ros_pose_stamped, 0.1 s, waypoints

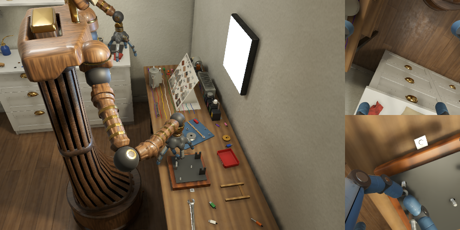R 446 -405 895, 0 0 -100, 21 -98 0, 9, tips 0 -13 163, 121 0 175, 0 15 163, -121 0 174. L 329 528 1127, 0 0 -100, -49 -87 0, 195, tips 0 110 179, 110 0 179, 0 -110 179, -110 0 179. Base. Camera 18 -1461 2166, 27 72 -64, 94 -33 2
right_pose: {position: {x: 0.4456, y: -0.4052, z: 0.8947}, orientation: {x: -0.995, y: -0.103, z: 0.001, w: 0.001}}
right_gripper: {position: 0.0091}
right_thumb: {thumb_x: 0.0000, thumb_y: -0.0133, thumb_z: 0.1629}
right_index: {index_x: 0.1211, index_y: 0.0004, index_z: 0.1748}
right_middle: {middle_x: 0.0002, middle_y: 0.0155, middle_z: 0.1628}
right_ring: {ring_x: -0.1210, ring_y: 0.0001, ring_z: 0.1741}
left_pose: {position: {x: 0.3293, y: 0.5283, z: 1.1272}, orientation: {x: 0.968, y: -0.251, z: 0.000, w: 0.002}}
left_gripper: {position: 0.1954}
left_thumb: {thumb_x: 0.0000, thumb_y: 0.1097, thumb_z: 0.1788}
left_index: {index_x: 0.1098, index_y: 0.0000, index_z: 0.1788}
left_middle: {middle_x: 0.0000, middle_y: -0.1098, middle_z: 0.1788}
left_ring: {ring_x: -0.1098, ring_y: 0.0000, ring_z: 0.1788}
base: {forward: 0.0000, left: 0.0000, turn_left: 0.000}

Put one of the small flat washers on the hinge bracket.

right_pose: {position: {x: 0.4490, y: -0.4027, z: 0.8850}, orientation: {x: -0.995, y: -0.103, z: 0.002, w: 0.003}}
right_gripper: {position: 0.0000}
right_thumb: {thumb_x: 0.0000, thumb_y: -0.0098, thumb_z: 0.1605}
right_index: {index_x: 0.1211, index_y: 0.0004, index_z: 0.1749}
right_middle: {middle_x: 0.0001, middle_y: 0.0106, middle_z: 0.1591}
right_ring: {ring_x: -0.1210, ring_y: 0.0001, ring_z: 0.1740}
left_pose: {position: {x: 0.3295, y: 0.5284, z: 1.1271}, orientation: {x: 0.969, y: -0.246, z: 0.000, w: 0.002}}
base: {forward: 0.0001, left: 0.0003, turn_left: 0.000}
